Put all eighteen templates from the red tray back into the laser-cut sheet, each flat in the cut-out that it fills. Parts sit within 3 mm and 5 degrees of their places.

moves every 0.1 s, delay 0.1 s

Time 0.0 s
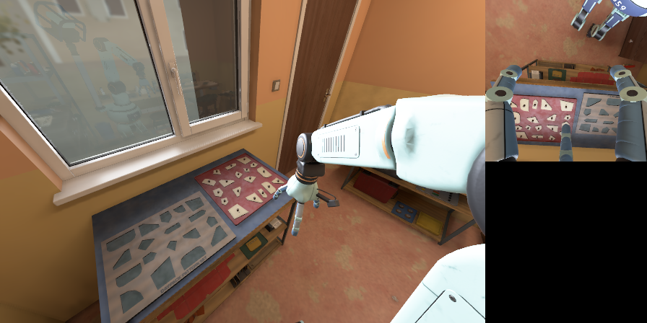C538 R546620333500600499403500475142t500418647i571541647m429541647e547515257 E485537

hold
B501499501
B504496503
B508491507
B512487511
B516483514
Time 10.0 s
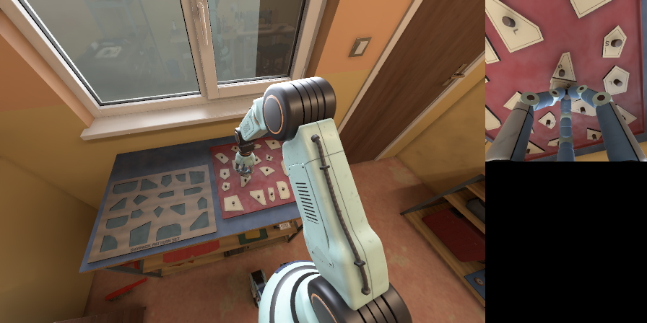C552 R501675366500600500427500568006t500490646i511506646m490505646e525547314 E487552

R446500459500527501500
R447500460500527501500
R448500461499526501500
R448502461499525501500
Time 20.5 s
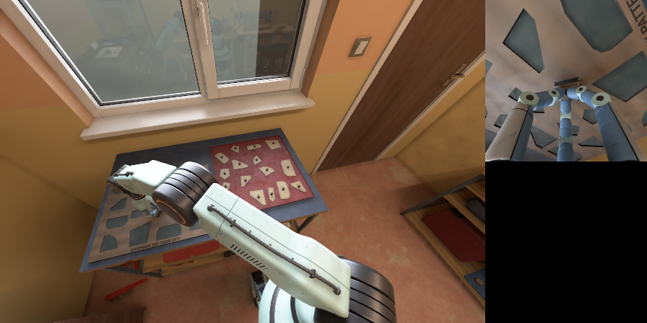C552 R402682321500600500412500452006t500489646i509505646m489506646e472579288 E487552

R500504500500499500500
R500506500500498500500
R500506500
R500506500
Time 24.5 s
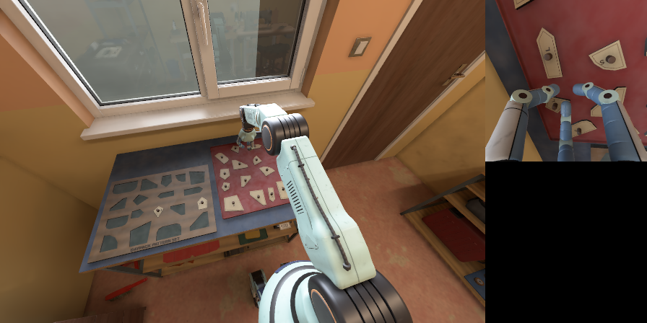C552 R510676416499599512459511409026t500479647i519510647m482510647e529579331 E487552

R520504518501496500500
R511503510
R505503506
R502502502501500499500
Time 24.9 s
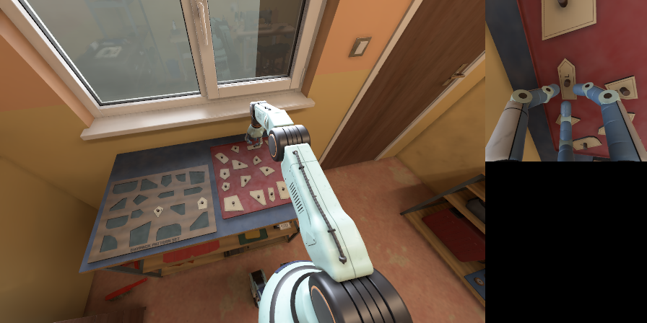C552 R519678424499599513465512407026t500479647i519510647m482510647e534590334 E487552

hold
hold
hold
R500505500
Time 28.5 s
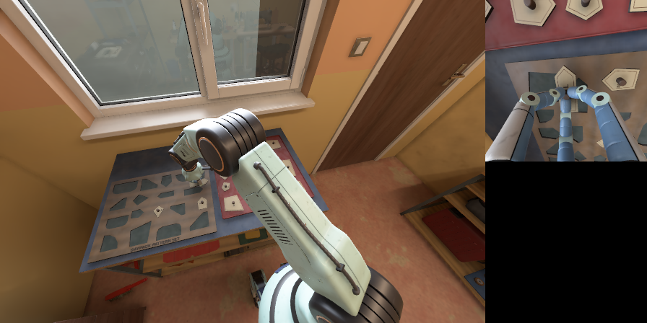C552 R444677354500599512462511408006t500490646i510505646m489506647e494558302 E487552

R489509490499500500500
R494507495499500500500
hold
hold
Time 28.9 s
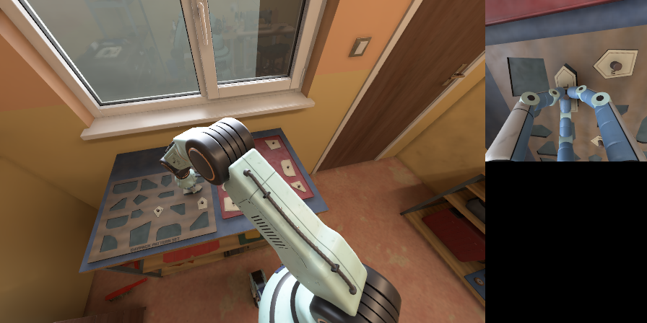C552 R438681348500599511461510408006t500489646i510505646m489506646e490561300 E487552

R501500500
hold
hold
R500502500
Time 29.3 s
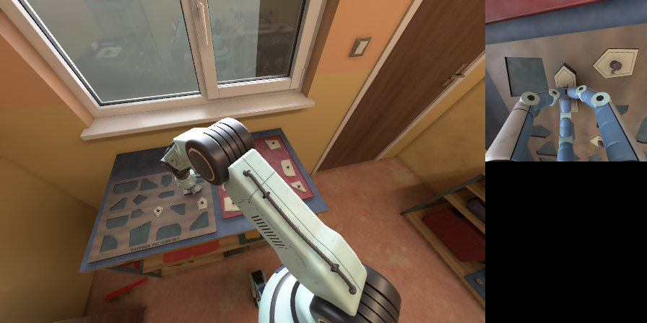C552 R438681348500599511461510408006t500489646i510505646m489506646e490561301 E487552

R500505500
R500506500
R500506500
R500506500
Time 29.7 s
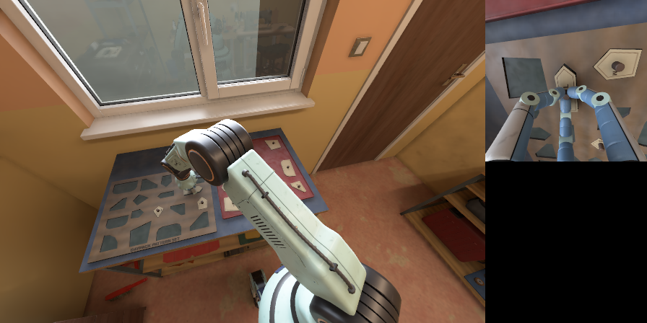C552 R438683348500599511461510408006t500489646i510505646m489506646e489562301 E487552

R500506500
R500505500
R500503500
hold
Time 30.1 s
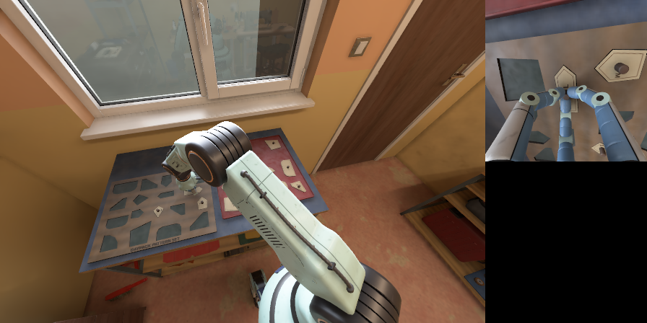C552 R438685348500599511461510408006t500489646i510505646m489505646e489564301 E487552

Ri485492491m517491489
hold
Rt500511495i487493493m515492491
R500502500t500505498i494497497m506496497
R500503500t500499500i501500500m499500500
Rt500497500i502501500m498501500
R500501500t500495500i504503500m496502500
R500497500t500491500i509505501m493505500
R500491500i510506501m492506500
R504486502500502500500i506504501m496503500
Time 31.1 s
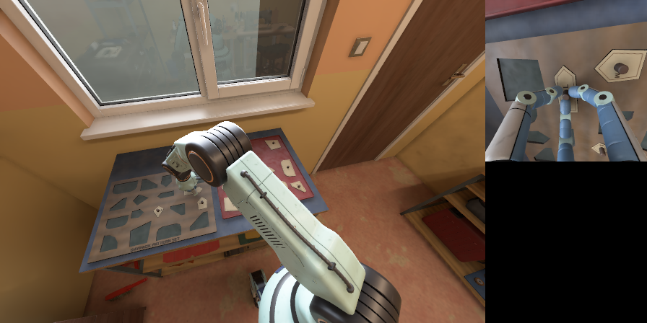C552 R438685348500599511461510408016t500483647i513507646m485508647e489563301 E487552

R509484506501504500500t500499500i502501500m499501500
R518485514501507501500i499500500
R527487521501511501500
R538492529502515501500
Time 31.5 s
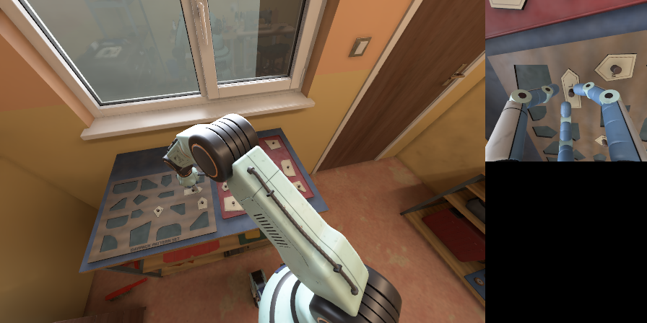C552 R441679350500599512457511410027t500479647i519511647m481511646e493558301 E487552

R547496535502518502500
R550498537502520502500
R552500538502521502500
R551500539502520503500
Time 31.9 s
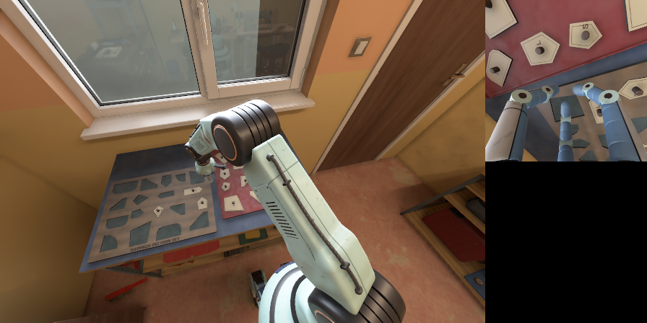C552 R462676365501599514434511426026t500479647i518511647m481511646e503554307 E487552

R550500538502520503500
R550500538502520502500
R550500538502520502500
R551500538502520503500
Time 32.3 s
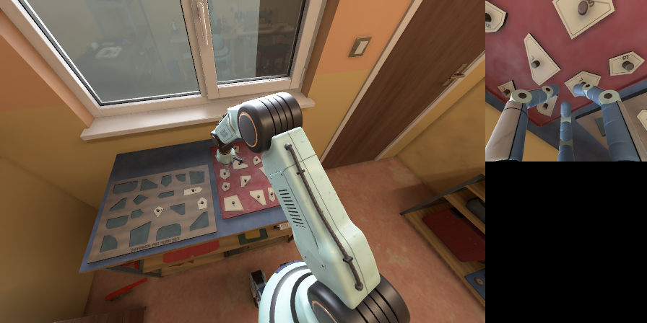C552 R484676382501599517414509450026t500479647i518511647m481511646e514555315 E487552

R552500539502520504500
R550500538502520504500
R550500538501520504500
R551500538501520504500
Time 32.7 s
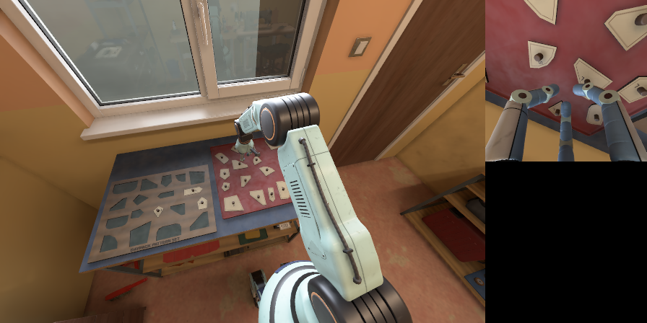C552 R506676399501598519403505478026t500479647i518511647m481511646e526559322 E487552

R551500538501520504500
R551500538501520504500
R551500538501520505500
R546501535502518505500
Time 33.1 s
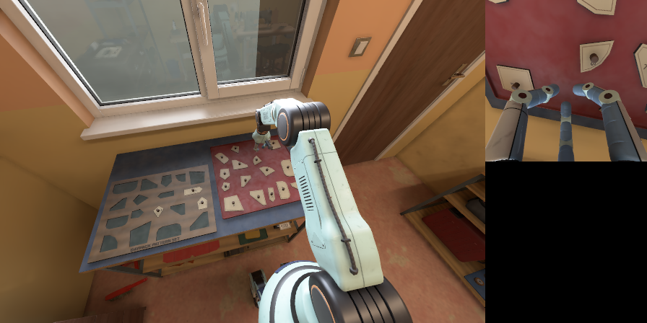C552 R529676415500598519400499509026t500479647i518511647m481511646e538569329 E487552

R540503530501516504500
R532504524501512503500
R522504517501508502500
R513503510501505501500
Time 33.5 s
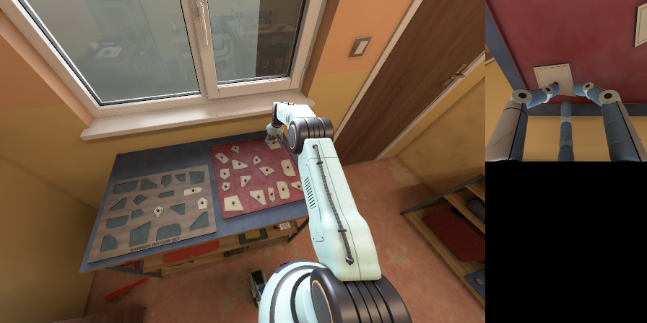C552 R547677428499598520406492533026t500479647i518511647m481511646e548584335 E487552

R507503506501503500500
hold
R500501501500500500500
hold
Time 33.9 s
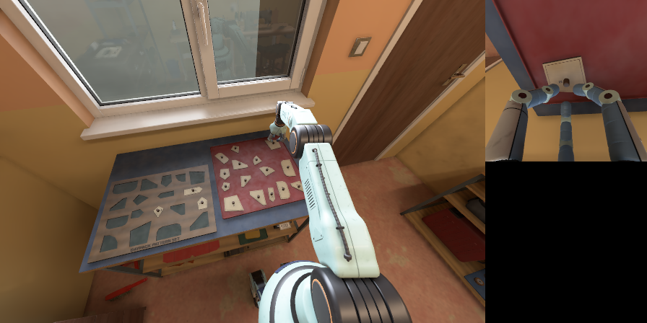C552 R551678431499598521408491538026t500479647i518511647m481511646e550589336 E487552

hold
R500505500
R500510500t500506500i495497500m504498500
R500514500
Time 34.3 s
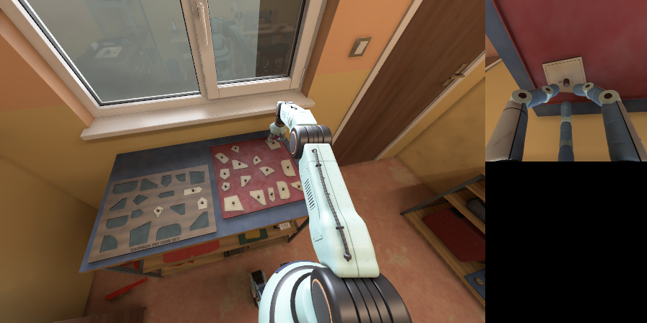C552 R551679432499598521408491538026t500479647i518511647m481511646e550590336 E487552

R500515501t500506500i495497500m504498500
R500513500t500506500i495497500m504498500
R500509500t500506500i495497500m504498500
Rt500506500i495497500m504497500
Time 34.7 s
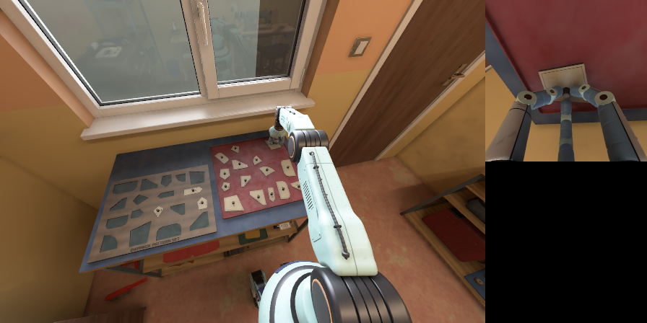C552 R551685431499598521408491538014t500486647i513508647m486508647e550595336 E487552

R500503500t500501500i499499500m504497500
Rt500502499i498498499m501499500
Rt500507496i492494495m507496496
R500503500t500512494i486491492m513493492
R500499500t500515492i482489488m516491489
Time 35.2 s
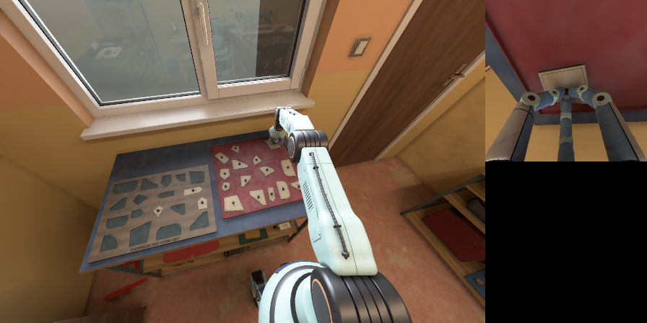C552 R551685432499598521408491538008t500489647i510507647m489506647e550595337 E487552

R499493500i483489489
R495486498i483490489
R489482493500501500500m515492491
R478482487
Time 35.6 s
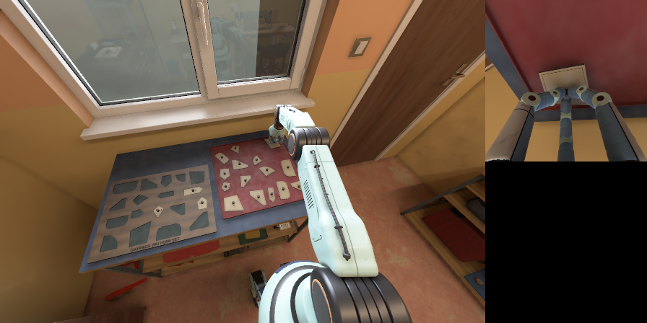C552 R549681431499598521408491538007t500490647i510506647m489506646e550592336 E487552

R468484481
R456488475499501500500
R447492470
R444496468499501500500
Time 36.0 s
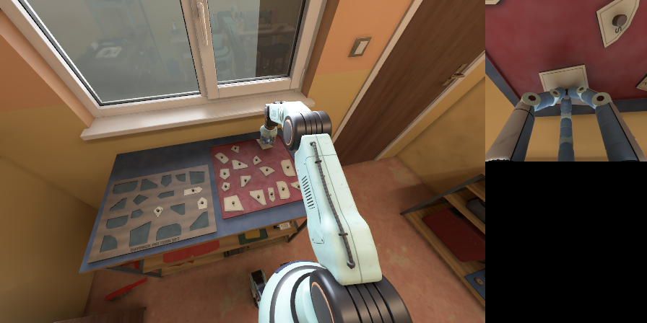C552 R533676422499598521408491539007t500490647i510506647m489506646e542576332 E487552

R445499468500502501500
R445500468
R445500468499501500500
R444500468499501500500
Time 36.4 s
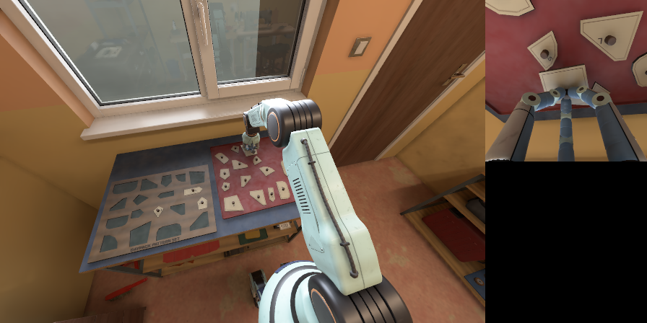C552 R509675408499598521409490541006t500490647i510506647m489506646e530565326 E487552

R444500469499501501500
R445499469499502501500
R444500468
R444500468499501500500
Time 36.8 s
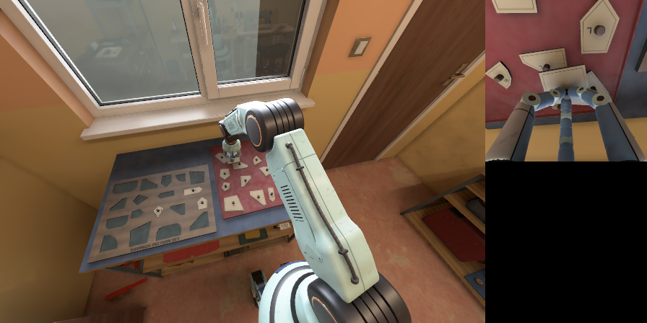C552 R484675394500598520410491543006t500490647i510506647m489506646e517561320 E487552

R444501468499501500500
R445501469
R446502469500501501500
R449504471500502501500
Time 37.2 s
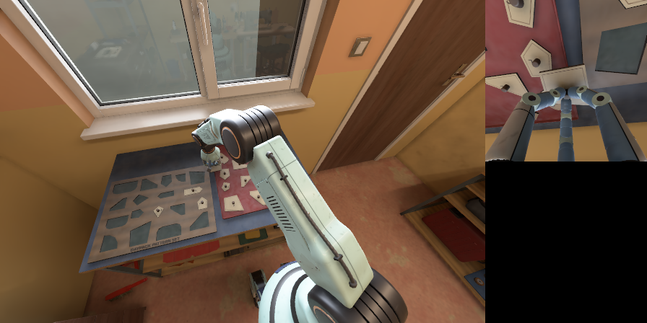C552 R459675380500598520411491545006t500490647i510506647m489506646e504561313 E487552

R457507475
R467510481
R478510488
R487509492499500500500
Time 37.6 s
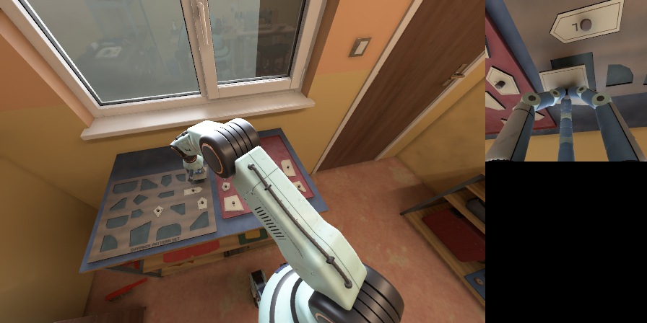C552 R443679371500598520412491546006t500490647i510506647m489506646e494566308 E487552

R494506496
R498503499500500501500
hold
R500500500
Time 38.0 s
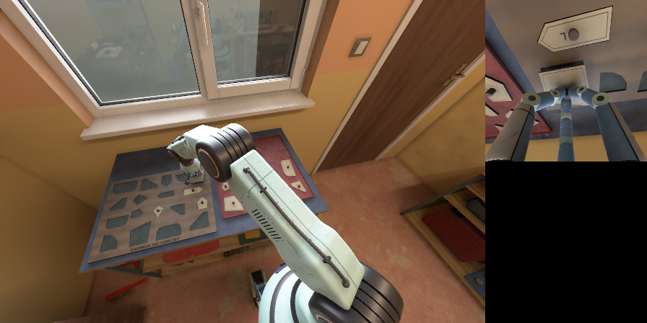C552 R440681369500598520412491546006t500490647i510506647m489506646e491569307 E487552

hold
hold
R500502501498500499500
R500504501497500499500
R500506501497500500500
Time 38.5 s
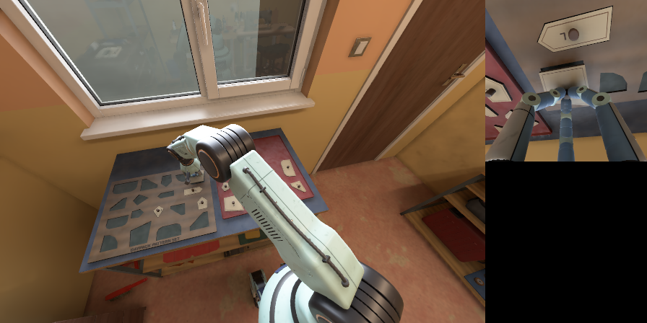C552 R440681369501598518412492547006t500490647i510506647m489506646e491570307 E487552

R501506501
R501506501
R500505500
R500505500
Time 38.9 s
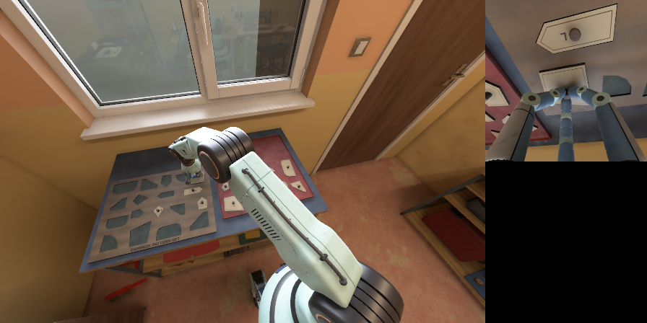C552 R440684369500599516412493547006t500490647i510506647m489506646e491573308 E487552

R500505500
hold
hold
R500502500500500499500t500507496i491494494m509495495
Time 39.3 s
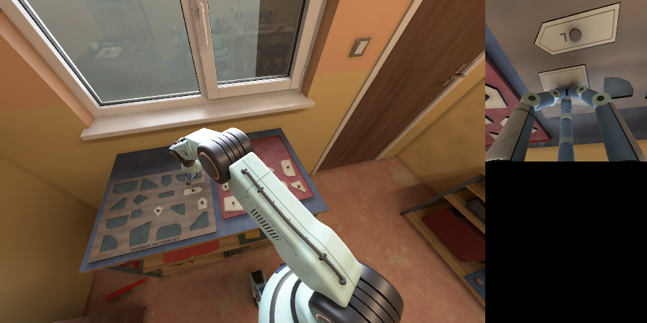C552 R440685369500599516412493547006t500490646i510506647m489506646e491574309 E487552

Rt500501500i499499500m501499500
Rt500498500i502501500m498501500
R500501500t500496500i503502500m497502500
R500496500t500489500i508504500m492504500
R501490501t500488500i509504500m492505500
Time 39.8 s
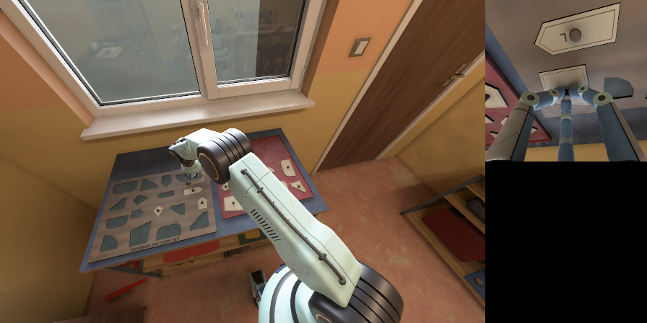C552 R440685369501599516412493547011t500488646i511508647m487508646e490574309 E487552

R504485504t500492500i506503500m496502500
R509484509500499501500t500498500i502501500
R518486518500498501500t500501500
R527490527501497500500
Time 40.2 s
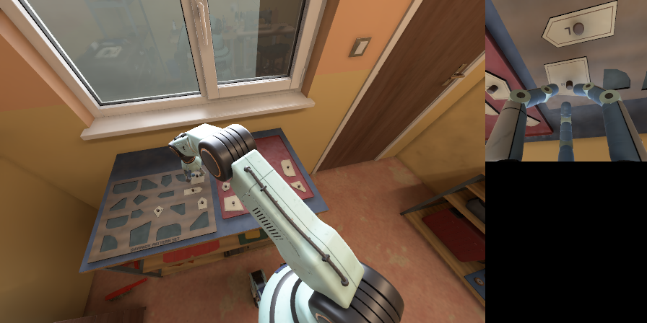C552 R442679371500599516412493546028t500478647i519511647m481511646e493570309 E487552

R537493538501496500500
R542496544501496501500
R546499547501496501500
R547500548501495501500
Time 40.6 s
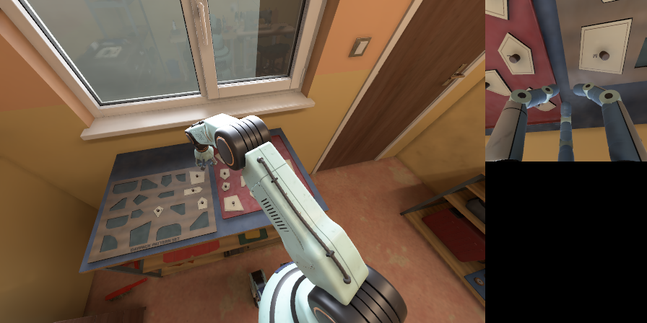C552 R454676384499599517410492542027t500479647i519511647m481511646e502569315 E487552

R545500547502495501500
R544500546502496501500
R540501542502496501500
R537503538501497501500
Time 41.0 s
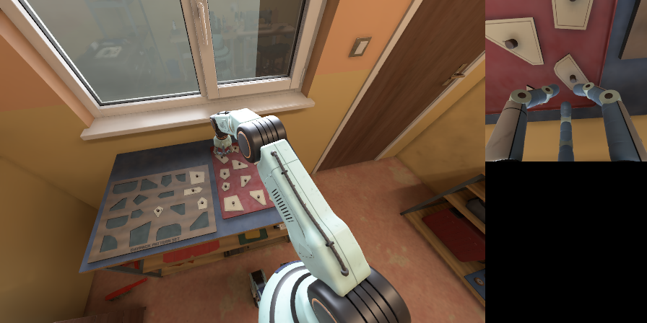C552 R476676407495598518407489535027t500479647i519511647m481511646e513576324 E487552

R527504528501498500500
R518504519501498500500
R510503511
R505503506
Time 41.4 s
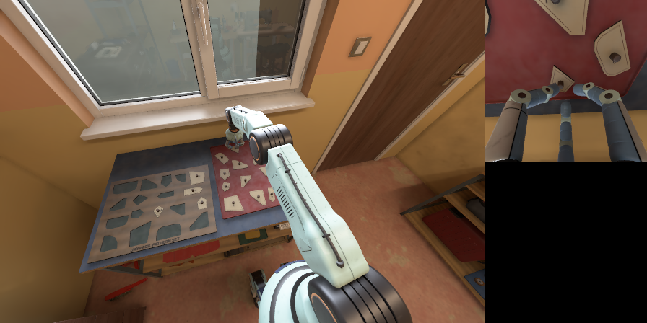C552 R489677420494598519406488530027t500479647i519511647m481511646e520587330 E487552

R502501502501500500500
R501501500
hold
hold
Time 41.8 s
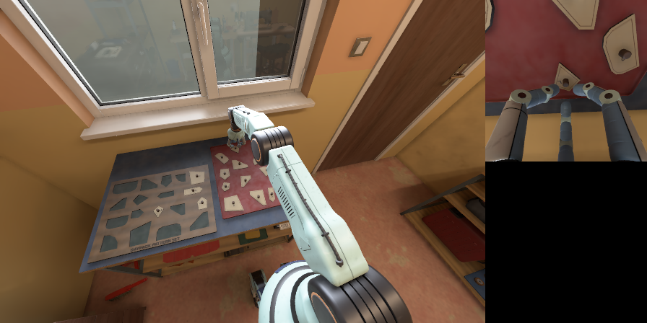C552 R491678421493598520405488530027t500479647i519511647m481511646e521588331 E487552

R500505501
R500510501t500505500i496497500m504498500
R500514500
R500515500t500505500i496497500
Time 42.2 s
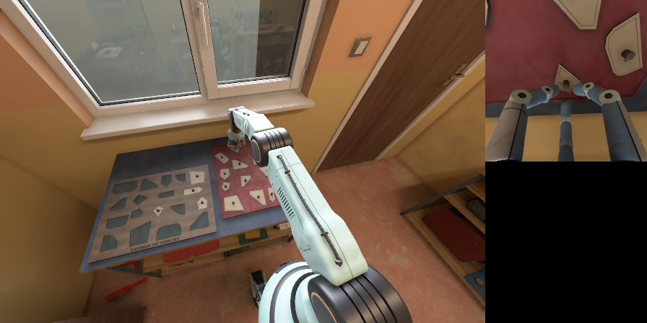C552 R491680421493598520405488530025t500480647i518511647m482510646e521591331 E487552

R500513500t500505500i495498500m504498500
R500509500t500505500i495498500m504498500
R500504500t500505500i495498500m504498500
Rt500504500i498498500m504498500
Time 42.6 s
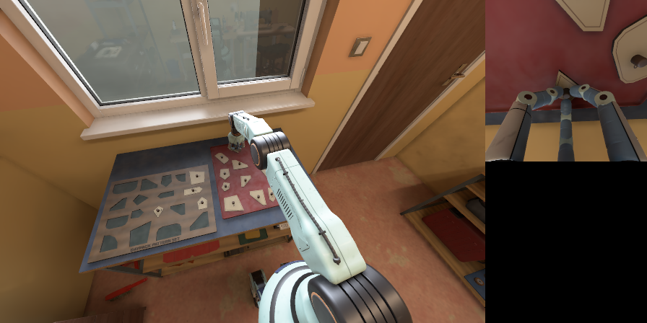C552 R491685421493598520405488530013t500487646i513508647m487508646e521594331 E487552

Rt500499500i500499499m504498500
Rt500501500i498498499m501499500
R499502500t500506497i492494495m506496496
R499498500t500511495i486491492m512493492
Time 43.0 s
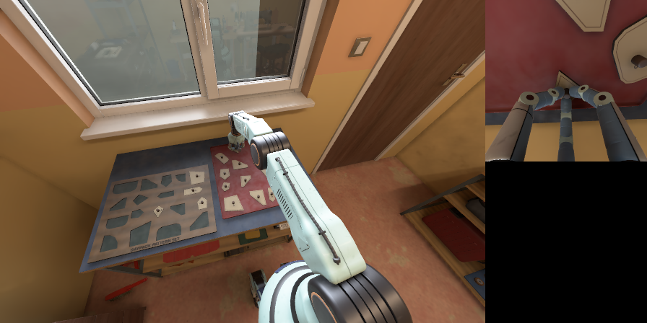C552 R491686421493598520405488530010t500488646i512508647m489507647e521594331 E487552

R499493500500499500500t500513493i482489489m516491489
R497486496500497500500m515492490
R494482490500495500500i483490490m514492491
R488482480500489500500
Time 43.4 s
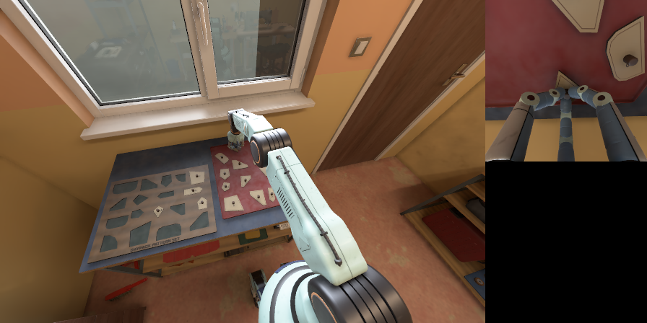C552 R490681420493598520405488527006t500490646i511507646m490506646e521591331 E487552

R481484471500483500500
R475488461499478500500
R472493454499474499500
R469496451499472499500
